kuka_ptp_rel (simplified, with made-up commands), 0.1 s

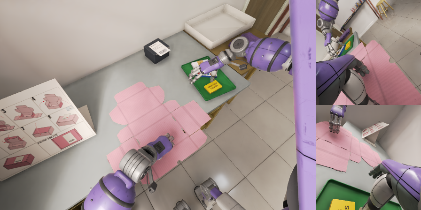R joints 83 65 -69 73 127 -58 -79, 529 -330 853, 8 16 -98, 41 90 17, 96, tips 15 -12 123, 21 106 124, 4 106 125, -13 107 122. L joints 63 48 -63 129 55 -59 -21, 364 44 829, 20 2 -98, -6 100 1, 77, tips 15 -1 125, 21 -93 126, 4 -93 125, -12 -94 122. Torso joints 418. Base. Camera 243 101 1453, 44 -24 -87, -56 -83 -6

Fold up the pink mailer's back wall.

R: PTP_REL {A1 -0.01, A2 -0.02, A3 0.01, A4 -0.06, A5 0.02, A6 -0.03, A7 -0.04}
L: PTP_REL {A1 -0.04, A2 -0.09, A3 -0.03, A4 0.13, A5 -0.18, A6 -0.12, A7 0.19}
L: GRIP(77.9)
